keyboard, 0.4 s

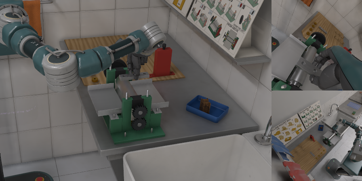R 32 672 1252, 1 100 1, -32 -1 95, 21, tips 15 29 125, 23 65 125, 6 64 125, -10 42 56, -22 41 51. Base. Camera 1739, 3 51 86, 100 -6 0

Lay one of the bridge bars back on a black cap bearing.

> d11 f9 s45 x15
